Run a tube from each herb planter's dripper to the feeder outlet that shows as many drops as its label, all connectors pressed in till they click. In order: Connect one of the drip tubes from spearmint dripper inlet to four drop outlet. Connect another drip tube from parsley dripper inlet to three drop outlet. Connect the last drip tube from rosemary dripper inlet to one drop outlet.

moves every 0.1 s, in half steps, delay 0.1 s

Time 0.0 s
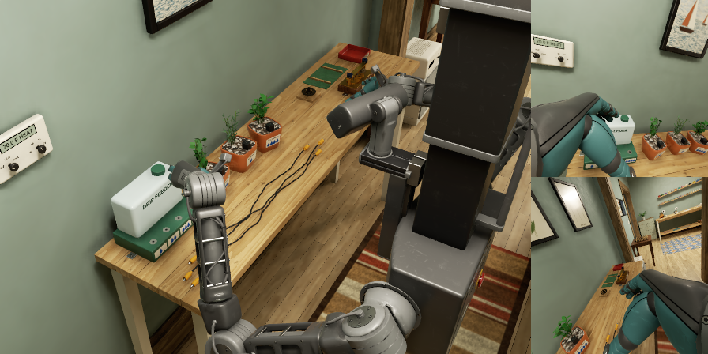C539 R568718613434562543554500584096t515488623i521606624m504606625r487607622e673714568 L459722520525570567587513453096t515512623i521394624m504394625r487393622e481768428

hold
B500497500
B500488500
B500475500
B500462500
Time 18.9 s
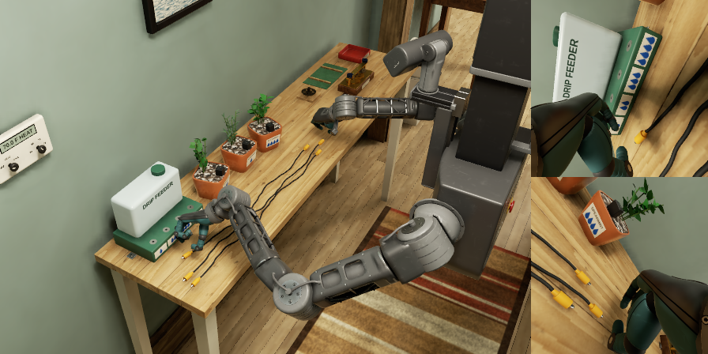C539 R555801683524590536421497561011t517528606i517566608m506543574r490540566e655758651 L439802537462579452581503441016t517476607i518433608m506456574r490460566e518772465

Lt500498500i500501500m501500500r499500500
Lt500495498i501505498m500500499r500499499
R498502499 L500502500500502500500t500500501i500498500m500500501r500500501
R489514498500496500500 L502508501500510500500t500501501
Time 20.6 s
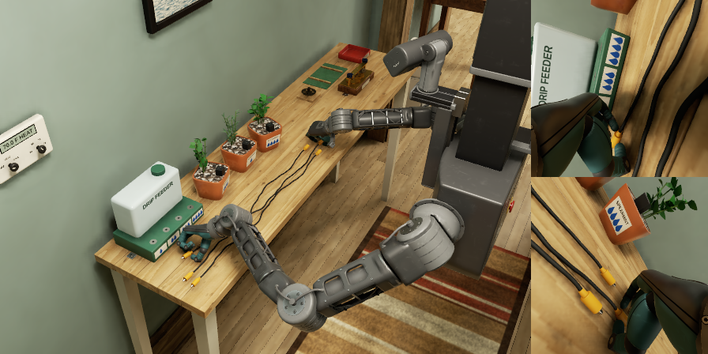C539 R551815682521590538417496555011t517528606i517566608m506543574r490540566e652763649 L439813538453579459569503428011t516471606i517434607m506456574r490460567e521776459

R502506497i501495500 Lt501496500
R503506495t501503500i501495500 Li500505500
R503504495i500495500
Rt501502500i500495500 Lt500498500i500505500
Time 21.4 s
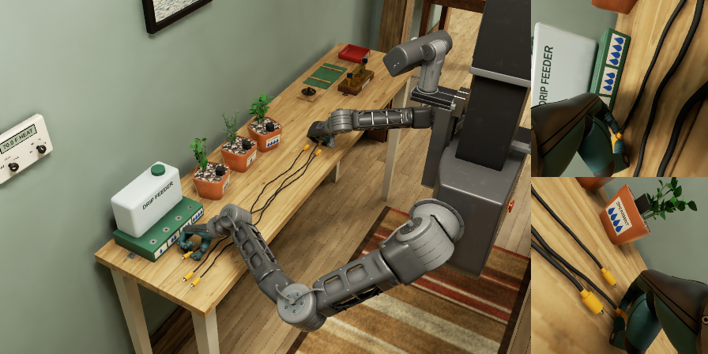C539 R551815682521590538417496555002t517533605i518558607m507544573r490540565e652764649 L439813538453579460569504428003t517467605i518442607m506456573r490460565e521776459

Rt501511495i502488494m500500497r500500497 Lm500500497r500500497
Rm500500497r500500497 Lt501489495i502512494m500500497r500500497
Rt501511495m500500497r500500497 Lm500500497r500500497
Rm500500497r500500497 Lm500500497r500500497
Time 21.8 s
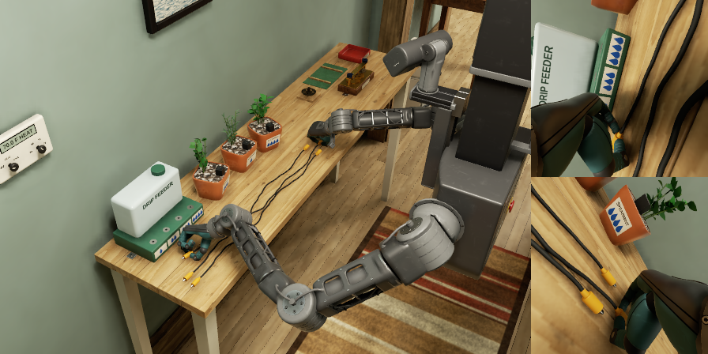C539 R551815682521590538417496555002t517534606i518558607m507544569r490540561e652764649 L439813538453579460569504428002t517466606i518441608m507456569r490460561e521776459

L501506498
R501504498t502514493i503486492m500500497r500501498 L503504499t502486493i503514492m500500497r500499497
R501494496t503522487i505479486 L505492503t503478486i505521485m500500497e494492498
R498480492t503524484i505477483m500501498e498486506 L507476507501500498500t504475484i506523483
R497462491498502503500t503524484m500501498r500501499e500484507 L506464509509496501500t503476484m500499498r500499499
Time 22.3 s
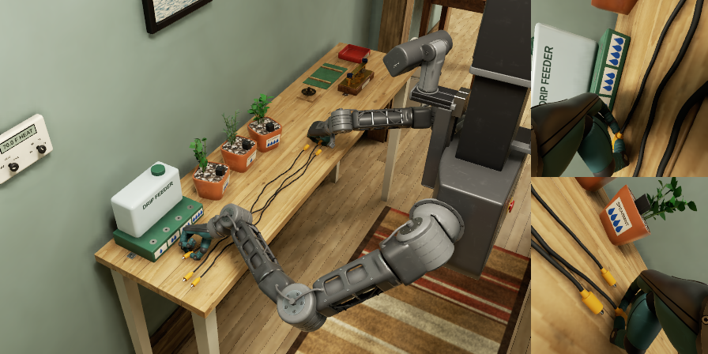C539 R551815682521590538417496555002t517534606i518558608m507544565r490541558e652764649 L439813538453579459569503428002t517466606i518442608m507456565r490459557e520775459

R493452493496506509500t502521487i504480486m500501498r500501498e504484505 L505462511515488503500t502480488i504520487m500499498r500499498
R493454493492510516500t502515492i503484490m500501497r500501498 L506468509522482503500t502484491i504516490m500499497
R494458494489512524500t502511495i502487492 L506470509529478503500t501488493i503513492m500499498r500499498
R495462497488514526500m500500499r499501499 L503476507531476504500t501487493
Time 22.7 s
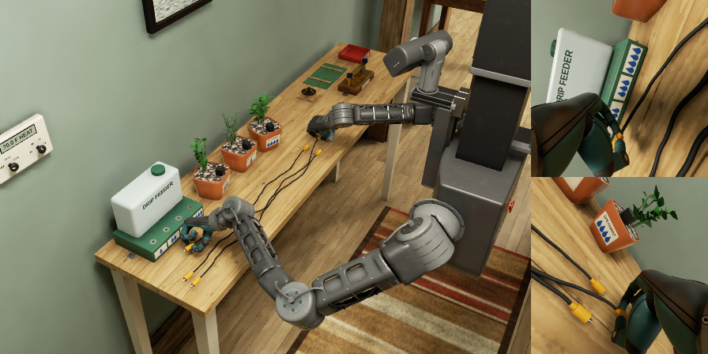C539 R549806680517592534419493558001t516535605i519557608m507545562r490542556e653761650 L441806540455582464573511433002t518466607i518442608m507455562r490458555e520774459

R495464497488514526500m500500501 L504476508531476504500m500500501r500499500
R492464497487514527500 L503478509531476504500
R491464499487514527500 L503478509531476504500
R490464501488514526500 L503480509531476504500
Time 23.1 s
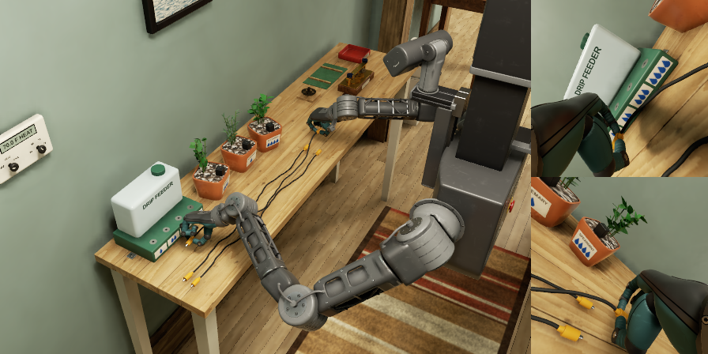C539 R547798679500597524428483568001t516535605i520557608m507545562r489543555e657759650 L442801543459588477584527453003t518466606i518442608m507455562r490457555e522778461

R488464499488514526500 L503480509530478505500
R486466500487514527500 L502482511530478505500
R484468502487514527500 L502482511529476503500
R482470502488514526500 L504486512529476503500
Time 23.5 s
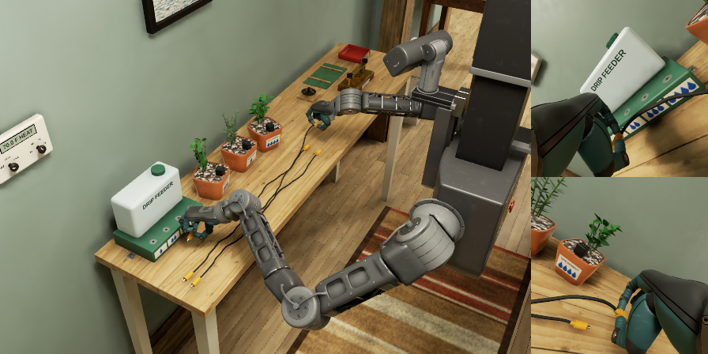C539 R545792678486598517438478575001t516535605i520557608m507545562r489543555e658759650 L442797545459590489588537471003t517466606i518442608m507455562r490457555e524780462

R480472501488514526500 L503486514531476504500
R479474503488514526500t504511495r500500501 L501488513531476504500
R479476503487514527500 L501488513531476504500
R477476506487514527500 L503490514531478504500
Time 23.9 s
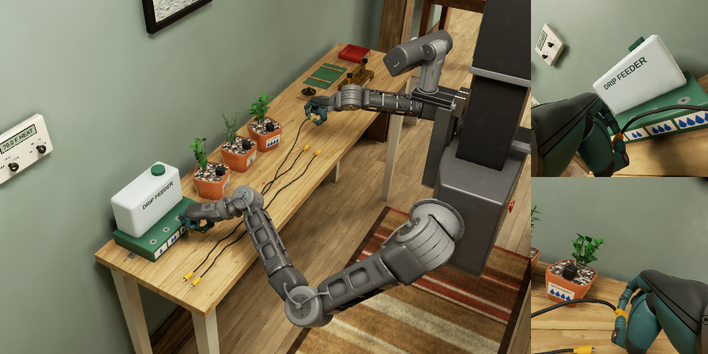C539 R540786678470595510450475583001t516535605i520557608m507545562r489543555e658761650 L443794548458591501591542495003t517466606i518442608m507455562r490457555e526783466

R475478505488514526500e491506499 L502490516530478505500
R472480506490514527500 L499492516530476505500
R471482505488514528500 L499492516529476503500
R470484506487514527500 L501492517531476504500e509506530
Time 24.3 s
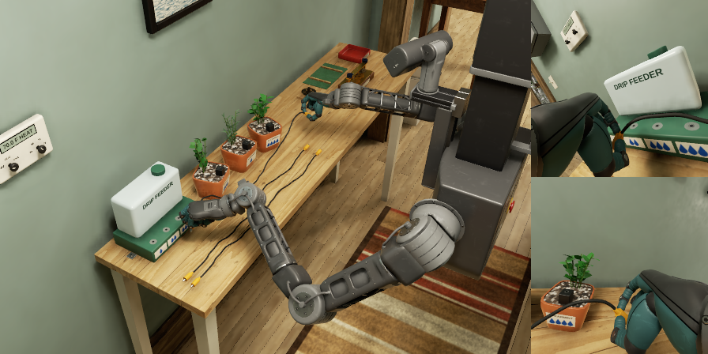C539 R534781679454588506463475589001t517535606i520557608m507545562r489543556e656762649 L443792551454588514588543519003t517466606i518442608m507455562r490457555e529787471

R470486506488514526500 L498494518531476504500
R468488508488514526500 L497496519531476504500
R467492507487514527500 L497496519531476504500
R466492508487514527500 L498498521531478504500
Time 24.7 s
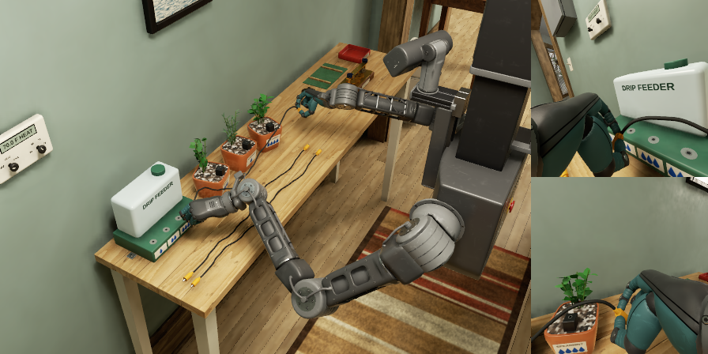C539 R527778680439579504477477595001t517535606i520557608m507545562r489543556e652766647 L442791555449583524582538543003t517466606i518442608m507455562r490457555e531788478

R466494508488514526500 L497498519531478504500
R466496508488514526500 L494500520529476503500
R466498508488514526500 L493500522529476503500e501492532
R467500510488514528500 L493500522530476505500e490484522
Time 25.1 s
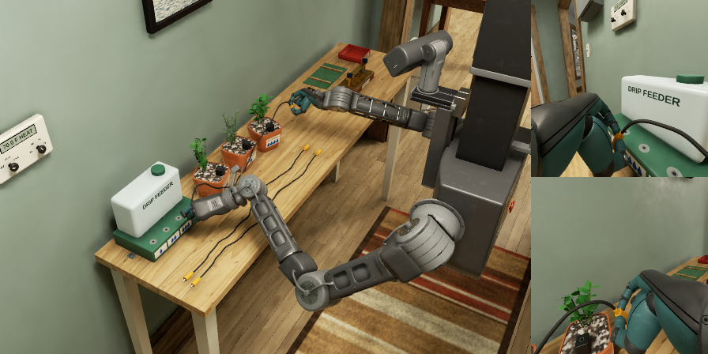C539 R520776682426567504490483598001t517535606i520557608m507545562r489543556e646772644 L441790560443575533573528563003t517466606i518442608m507455562r490457555e533789485

R466500511488516528500 L491502521530476505500e487480520
R466502508487516527500 L490502519531476504500e489478524
R468502508488514526500t504511496i501486491 L490502519532478502500e496484531
R473504508490512522500 L490502519528480502500e502488533
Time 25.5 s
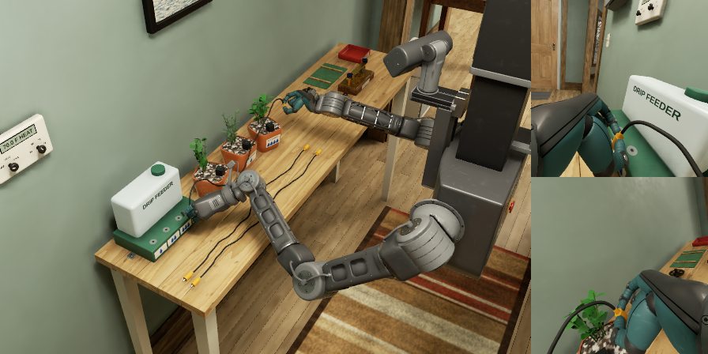C539 R513775684415552507503492600001t517535606i520557608m507545562r489543556e639777640 L439790564435566537560515579003t517466606i518442608m507455562r490457555e531785490

R478506507492510519500 L491504518522484503500
R482502505493508514500 L491502513515488503500
R485502504496506509500 L491502511511492502500
R489500502
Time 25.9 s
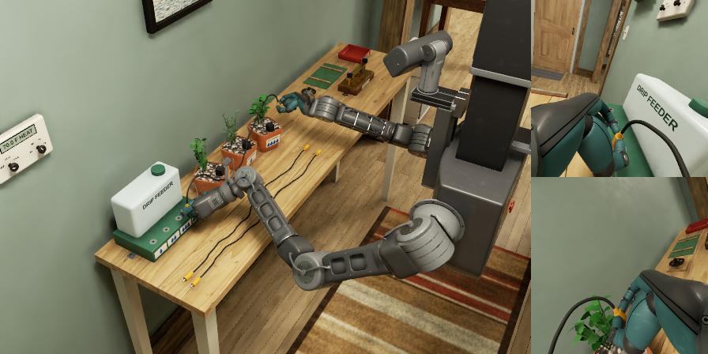C539 R507776686409540510511499599002t519533607i519556608m507545562r489543556e634781635 L437790568429558540550502587003t517466606i518442608m507455562r490457555e532783496

L498500503
Rt500513494i502488492
hold
hold
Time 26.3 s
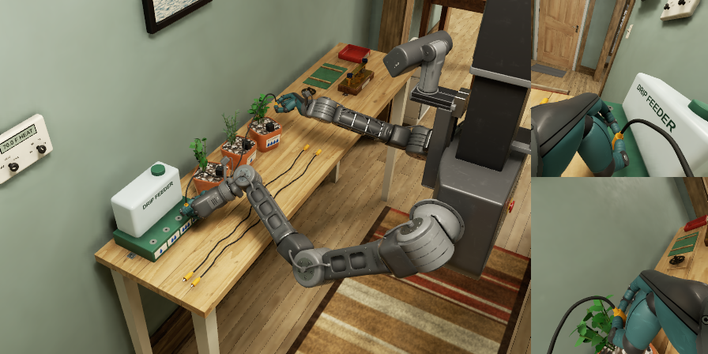C539 R506776686409539511512499599002t519533607i520556608m507545562r489543556e632781635 L436790569428557540549500587003t517466606i518442608m507455562r490457555e532782498

Ri499487491
hold
hold
hold
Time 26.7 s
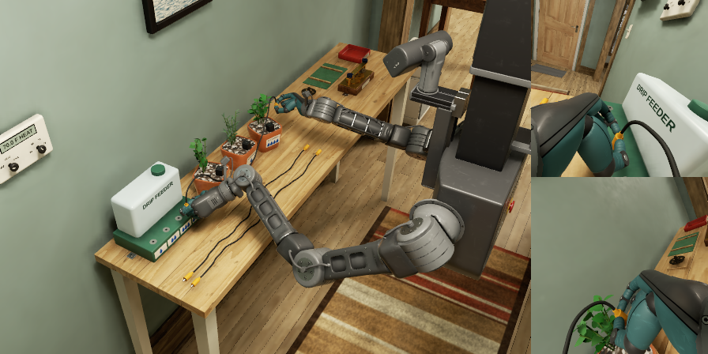C539 R506776686409539511512499599002t517534607i519557608m507545562r489543556e632781635 L436790569428557540549500587003t517466606i518442608m507455562r490457555e532782498

hold
hold
hold
hold
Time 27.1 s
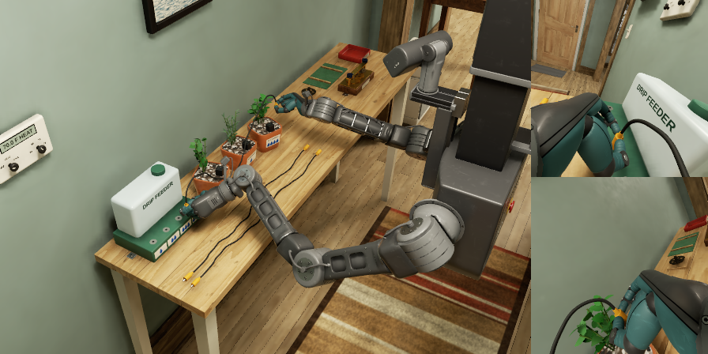C539 R506776686409539511512499599002t518534607i518557608m507545562r489543556e632781635 L436790569428557540549500587003t517466606i518442608m507455562r490457555e532782498

hold
R492502487499500502500 L500500514
R481506471500500507500 L501502532
R473512458502500511500e487518480 L503504545501500503500
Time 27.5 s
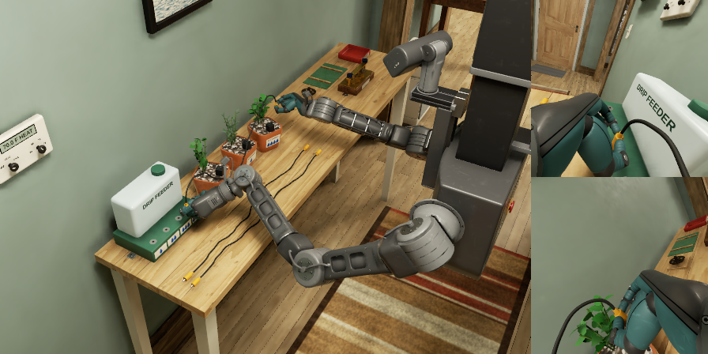C539 R506776685408539511512500599002t518534607i518557608m507545562r489543556e632781634 L436791569428557540549500587003t517466606i518442608m507455562r490457555e532782498

R473516458504500512500e488520475 L505506547
R481516468506498513500 L505510539502500504500
R489518481504498512500 L503510531501502506500
R496518492502500508500 L502514518
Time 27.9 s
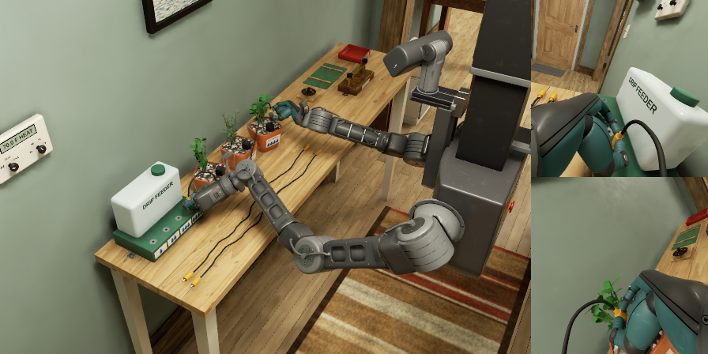C539 R500778677405531511511498599002t518534607i518557608m507545562r489543556e629785629 L437791578427555540548501587003t517466606i518442608m507455562r490457555e533778506

R498514496 L502512508
R498508499
hold
hold
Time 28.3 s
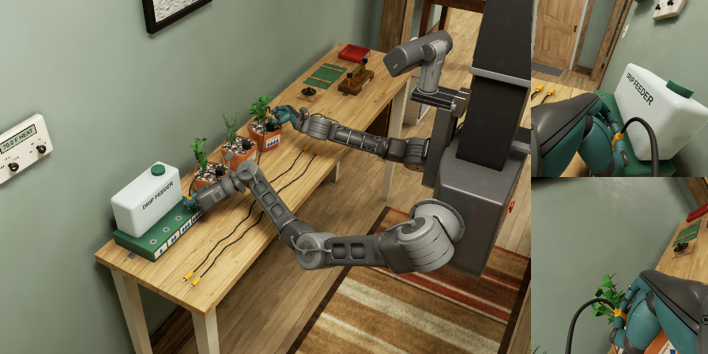C539 R500781676404527512511498599002t518534607i518557608m507545562r489543556e629788627 L437794581426554541549502587003t517466606i518442608m507455562r490457555e534777508

hold
hold
hold
R500500500 L500502500
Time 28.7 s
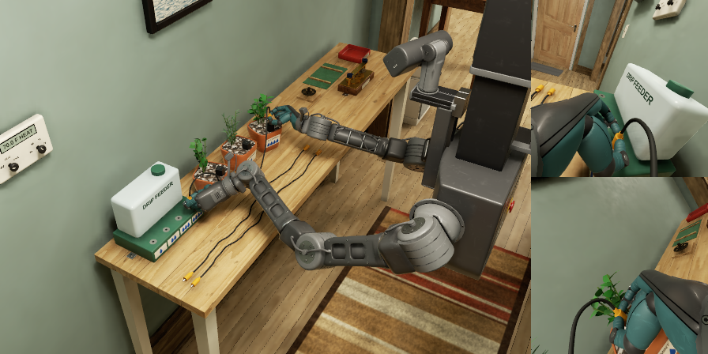C539 R500781676404527511511498599002t518534607i518557608m507545562r489543556e629788627 L437794581426554541549502587003t517466606i518442608m507455562r490457555e534777508

R500502500 L500504500499500497500
R502506501 L500506500499500494500
R500510500 L500508500
R500510500 L500510500
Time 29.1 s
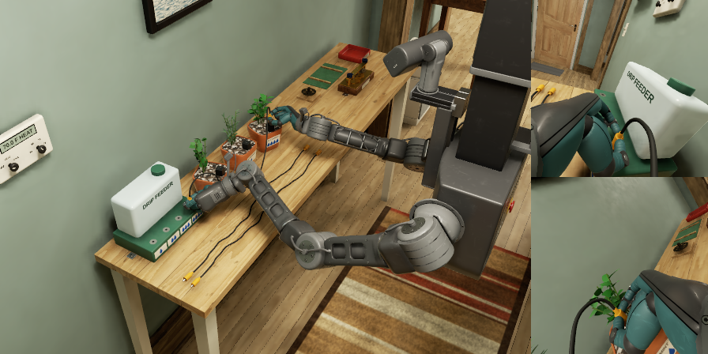C539 R500782676404527511511498599002t518534607i518557608m507545562r489543556e629788627 L437795581428556540549501587003t517466606i518442608m507455562r490457555e534777508

R500512500 L503512499
R499514502t501514493i503486490 L503514499
Rt501517491i504484488 Li503515490r500500501
Rt500519489i504482487 Lt501484491i503517488
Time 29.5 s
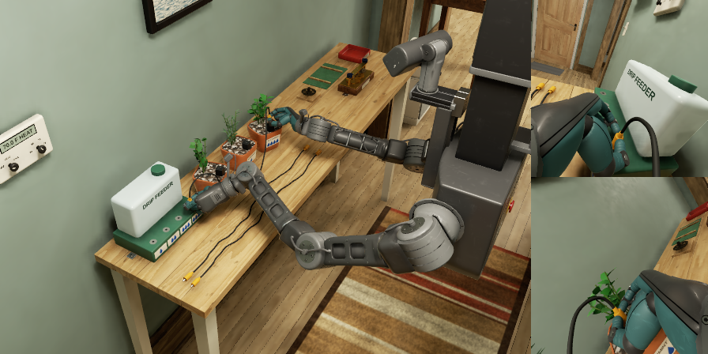C539 R499783676404527511511498599002t520534607i519556607m507545562r489543556e629788626 L437796581428556541549501587003t518466606i519442608m507455562r490457555e534777508

R501508498t500522487i504480485 Lt501481489i504519486
Rt501524486i505478483 Lt502479487i504521484
Rt501526484i506477481 Lt502477485i504523482
Rt501525484 Lt503475483i505524480
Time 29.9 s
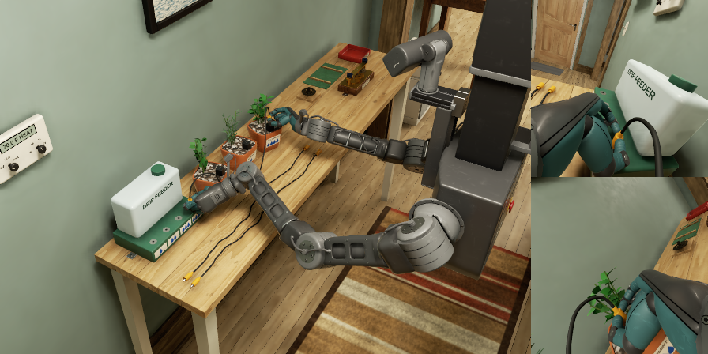C539 R499783676404527511511498599001t520534606i519556607m507545562r489543556e629788626 L437796581428556541549501587003t518466606i519442608m507455562r490457556e534777508

R501510498503500499500i506476480 L504512498496500499500
R502520494511500498500 L505522496488500504500
R503532492519500496500 L505532496481498507500
R506538492522500496500 L509536494480498508500
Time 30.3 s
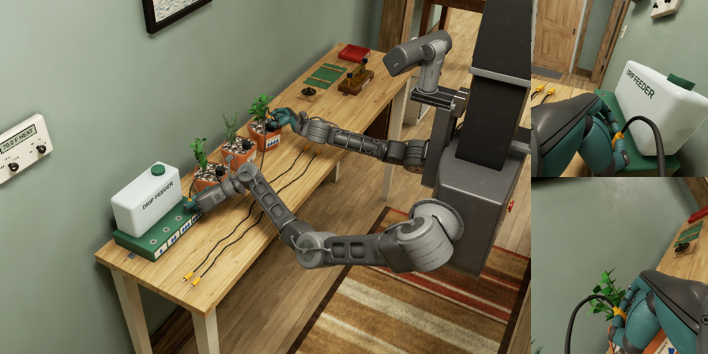C539 R499784676404526513511493599001t520535606i519557607m507545562r489543556e629789626 L437797581426556538549506587002t519466606i519442608m507455562r490457556e534777508

R506540492519500496500 L512536493481500507500
R508540491t500525483i505477483 L514534490
Lt499477485i505525480
Lt500476484i505524482
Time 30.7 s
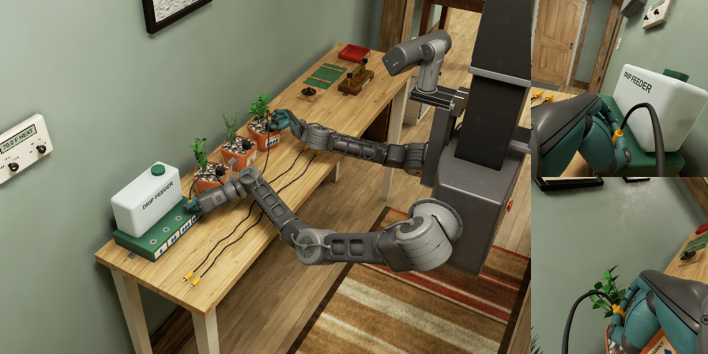C539 R499786676405526516511481598000t523536605i519557607m507545562r489543556e630791624 L437799581423555533549517586001t521464605i519442608m507455562r490457556e535777510

R507528493499500497500
hold
hold
R506518494492500497500 L508514496503498495500
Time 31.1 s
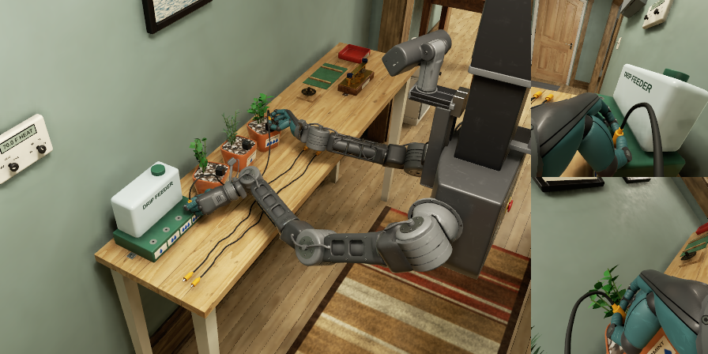C539 R499786676405525516511481598000t523536605i519557608m507545562r489543556e630791624 L437799581423555533549517586000t522464605i519442608m507455562r490457556e535777510

R502508497487500498500e494492508 L504506498507498493500
R501500498486500500500e493490510 L500500500508500491500
R500496500490500501500 L499496502507500493500
R498496499i506476481 L499494502
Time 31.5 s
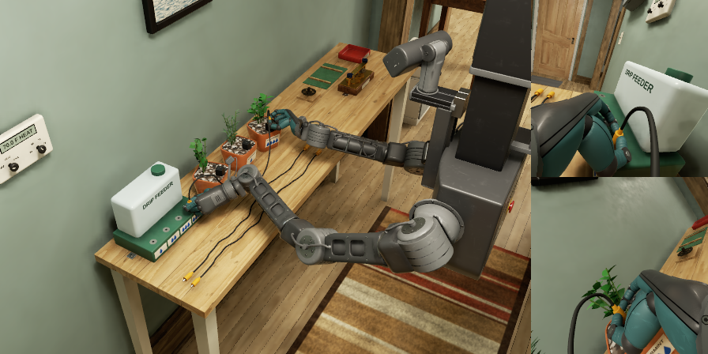C539 R499785676405527514511488599000t521536606i519557608m507545562r489543556e629790625 L437799581426557535549511586001t521464606i518442608m507455562r490457556e535776510

R498498499497500501500 L499496502503500499500
R498498499
hold
Rt501519487i505480486 Lt500481488i504520487
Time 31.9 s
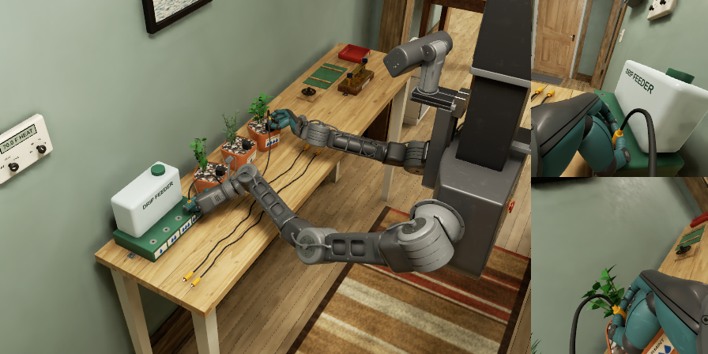C539 R499785676405527514511490599000t521536606i518557608m507545562r489543556e629789625 L437798581426557535549509587000t521464606i518442608m507455562r490457556e534775511

R500500500t500507496i501492496 L499498502t500493496i501508496
R500502500t500499500i500501500 L499500502t500501500i500499500
R500504500t500497500i499503500 L500504500t501503501i500497500
Rt500495501i499504499 Lt501505502i500495500
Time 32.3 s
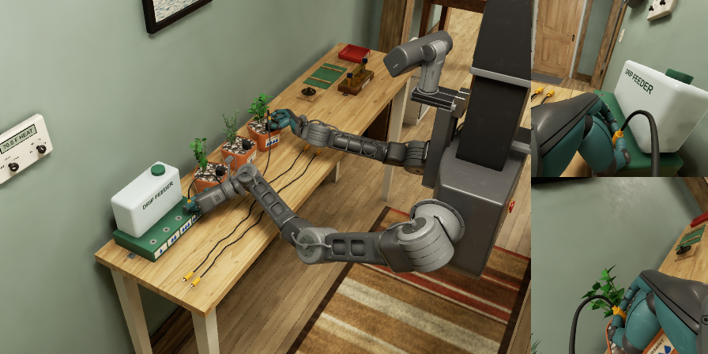C539 R499785676405527513511490599004t521534606i518560609m507545562r489543556e629789625 L437798581426557536549509587004t520466606i518439609m507455562r490457556e534775511

Rt498492500i499508499m500499505r500498504 Lt498516500i498484498m500501505r500502504
R500500500t497494500m500499506r501497506 L501500498t496520507i497475509m500502507r500503506
R503498499t498498500i500503500m500500506r501497507 L503498499t496522515i497470517m500501508r500503507
R507494500t499501500m500500506r500499506 L505496496t497529515i499474513m500500506r500501505
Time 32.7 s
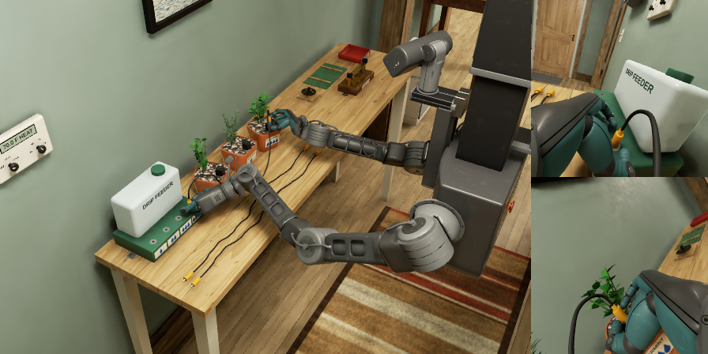C539 R499785676405527513511490599014t518526606i517567608m507544567r490541560e629789625 L437798581426557536549509587031t518483612i515418616m507457568r490459561e534775511

R524492497m500499505r500500504 L519494489t501525508m500500504r500500504
R539490495501500498500m500499504 L536490478t499515501i501492499m500500503
R550490493504496491500r500500501 L544486469492508497500t498506499
R547486495508492481500e554478538 L539484466484516494500e496538437
